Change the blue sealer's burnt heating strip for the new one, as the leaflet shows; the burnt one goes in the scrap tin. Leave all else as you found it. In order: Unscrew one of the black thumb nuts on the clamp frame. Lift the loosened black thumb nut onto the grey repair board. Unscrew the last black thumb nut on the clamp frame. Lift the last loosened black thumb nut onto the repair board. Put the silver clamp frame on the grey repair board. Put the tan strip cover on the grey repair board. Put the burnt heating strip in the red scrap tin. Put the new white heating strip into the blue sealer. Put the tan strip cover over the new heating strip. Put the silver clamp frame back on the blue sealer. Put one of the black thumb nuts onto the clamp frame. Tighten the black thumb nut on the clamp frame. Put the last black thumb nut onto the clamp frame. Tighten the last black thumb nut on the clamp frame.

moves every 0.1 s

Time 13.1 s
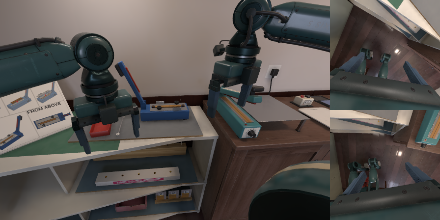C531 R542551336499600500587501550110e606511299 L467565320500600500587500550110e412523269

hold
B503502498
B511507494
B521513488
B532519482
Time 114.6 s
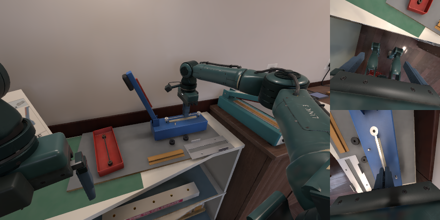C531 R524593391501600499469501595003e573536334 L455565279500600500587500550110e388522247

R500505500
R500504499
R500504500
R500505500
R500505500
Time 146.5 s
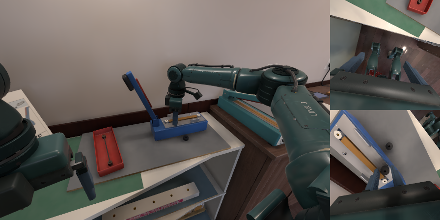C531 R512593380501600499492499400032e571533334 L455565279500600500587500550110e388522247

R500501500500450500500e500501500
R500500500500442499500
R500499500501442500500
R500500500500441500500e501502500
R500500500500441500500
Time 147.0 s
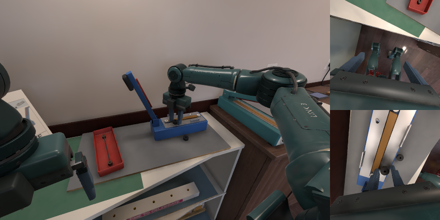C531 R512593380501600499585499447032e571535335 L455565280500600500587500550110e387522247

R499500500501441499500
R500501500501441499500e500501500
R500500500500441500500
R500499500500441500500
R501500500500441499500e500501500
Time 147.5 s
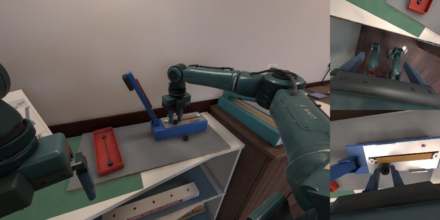C531 R512593380501600499585500553032e571536335 L455566279500600500587500550110e387522247

R500500500500441499500
R499500500500441500500
R500501500500441500500e500501500
R501500500501441500500
R500499500501441500500
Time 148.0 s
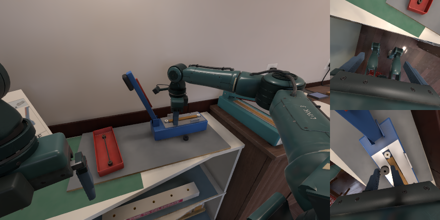C531 R512593380501600499489501599032e571536335 L455565279500600500587500550110e388522247

R500500500500441499500e498501501
R500500501500441499500
R500500500501441500500
R500501500501442500500e501501500
R500500500500441500500
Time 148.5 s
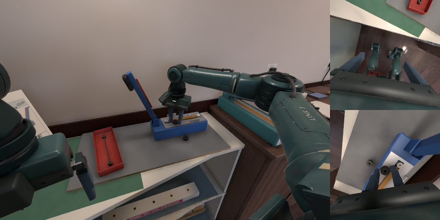C531 R512594380501600499406501534032e571538335 L455566279500600500587500550110e387522247

R500499500500441500500
R500500500500441500500e500501500
R500500500501445500486
R500500500501466500500
R500501500500488499500
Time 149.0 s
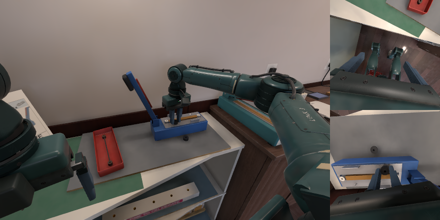C531 R512594380501600499413500451023e571539335 L455566279500600500587500550110e387522247

R500500500
R500500500500504500500
R500500500500525500500e501497499
R500500500500547500500
R500500500500557500500
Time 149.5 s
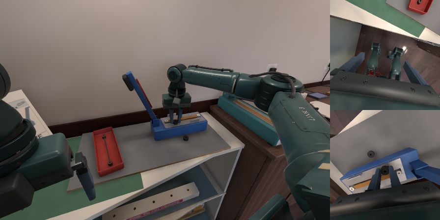C531 R512594380501600499400501495023e571538335 L455566279500600500587500550110e388522247

R500500500500559501500e500497500
R500500500500559501500
R500500500500559501500
R500500500500559501500
R500500500499559501500e501497499
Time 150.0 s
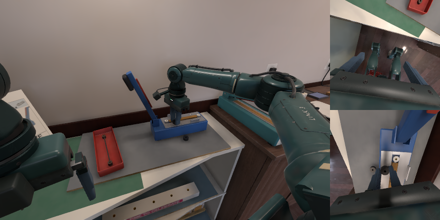C531 R512593380501600499452501588023e571538335 L455566279500600500587500550110e387522247

R500500500499559501500
R500500500500559500500
R500500500499559500500e499497500
R500500500499559500500
R500500500500559500500
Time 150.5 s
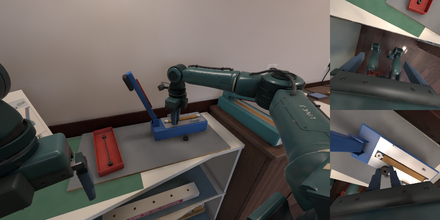C530 R512594380501600499558500581023e571536335 L455566280500600500587500550110e388522247

R500500500500559500500e499498500
R500501500500559501500
R500501500500560501500
R500501500499559501500e499496500
R500501500499559501500
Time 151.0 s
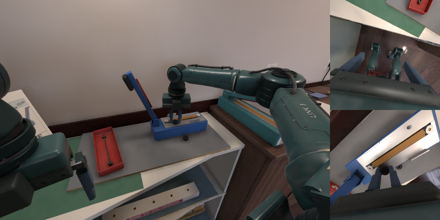C530 R512594380501600499599499484023e571535335 L455565280500600500587500550110e388522247

R500501500500559501500
R500501500500559501500
R500501500500559501500e501496499
R500501500500560501500
R500501500500559500500
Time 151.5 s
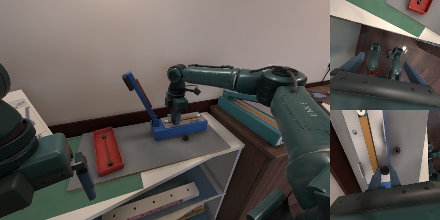C530 R512594380501600499528499404023e571534335 L455566280500600500587500550110e388522247

R500501500500555500510
R500501500500535500509e499497500
hold
hold
R500499500500496501500
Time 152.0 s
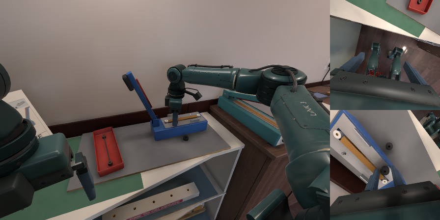C531 R512594380501600499488499401033e570533335 L455566279500600500587500550110e388522247

R500499500500475500500
R500500500500453500500
R500500500500443500500e501503500
R501500500500441500500
R500500500501440499500e500500500
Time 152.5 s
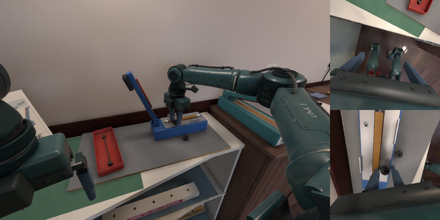C531 R512594380501600499571499430032e571535335 L455566279500600500587500550110e387522247

R500501500501441499500
R499500500500441500500
R500500500500440500500e499502501
R500500501500440500500
R500500500500441499500
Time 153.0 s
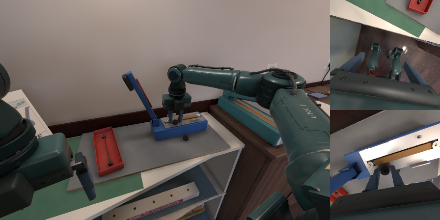C530 R512594380501600499594500534032e571536335 L455565279500600500587500550110e388522247

R500500500501441499500e500500500
R500500500501442500500
R500499500500441500500
R500500500500441499500e498501501
R500500500500441499500
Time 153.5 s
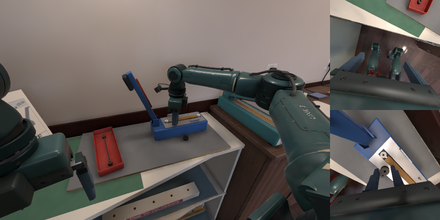C531 R512594380501600499512501599032e571536335 L455565279500600500587500550110e387522247

R500500500500441500500
R500501500500441500500e500500500
R500500500501441500500
R500499500501441500500
R500500500500441500500
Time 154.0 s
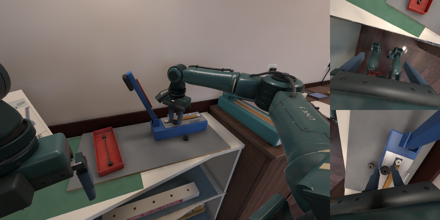C530 R512594380501600499416501554032e571538335 L455566280500600500587500550110e387522247

R500501500500441499500e499499500
R500500500501441500500
R500499500501440500500
R501501500500444500500
R500500500500466500500
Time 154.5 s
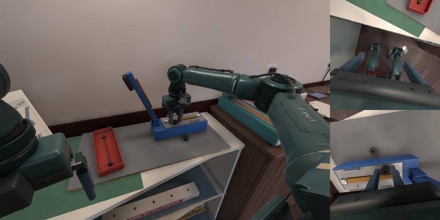C531 R512594380501600499411500454032e571539335 L455566279500600500587500550110e388522247

R500500500
R500500500500498500500
hold
hold
R500500500500501500486
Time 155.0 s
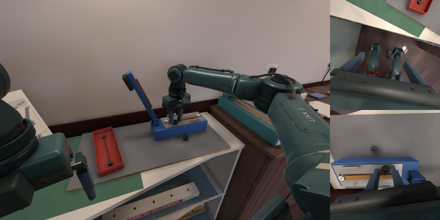C531 R512594380501600499413500450032e571539335 L455566279500600500587500550110e388522247

hold
hold
R500500500
R500500500500504500500
R500500500500524500500e501496499
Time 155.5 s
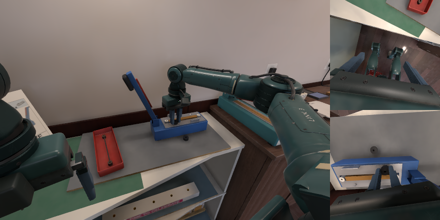C531 R512594380501600499410500457022e571539335 L455566279500600500587500550110e388522247

R500500500500547500500
R500500500500557500500
R500500500500558500500e499496500
R500500500500559500500
R500500500499559501500
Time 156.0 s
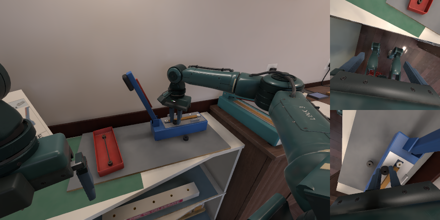C531 R512594380501600499419501559022e571537335 L455566279500600500587500550110e388522247

R500500500499559501500
R500499500500559500500e499497500
R500499500500559500500
R500499500500559500500
R500499500500560501500e500497500
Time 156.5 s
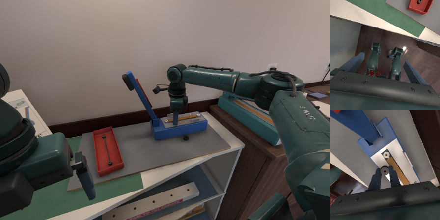C531 R512594380501600499517501599022e571537335 L455565279500600500587500550110e388522247

R500499500500559501500
R500499500499559501500
R500499500499559501500e499496500
R500499500500559501500
R500499500500559501500
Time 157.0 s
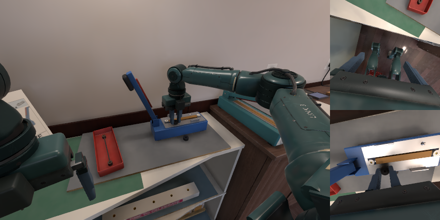C531 R512594380501600499596499528022e571535335 L455566279500600500587500550110e388522247

R500499500500559501500
R500499500499560501500e499496500
R500499500499559501500
R500498500500559501500
R500498500500559500500e499497500
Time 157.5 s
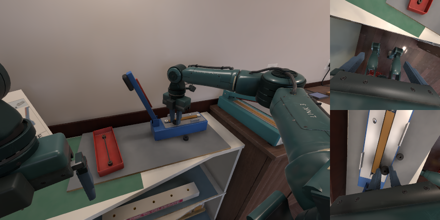C531 R512594380501600499567498426022e571535335 L455566279500600500587500550110e388522247

R500498500500559500500
R500498500500559500500
R500498500500555501510e501496499
R500498500500535501500
R501500500500513500500
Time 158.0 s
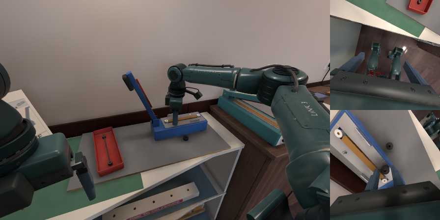C530 R512593380500600499487499401032e571533334 L455565280500600500587500550110e388522247

hold
R500501500500495500500
R500500499500475499500
R500500499500453499500
R500500500500442500500e500500500
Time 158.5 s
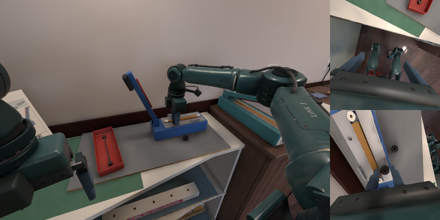C531 R512594380501600499534499406032e571534335 L455566279500600500587500550110e388522247

R500500500500441500500
R500499500500441500500
R500500500500441499500
R500500501501441500500e501502500
R500501500500441500500
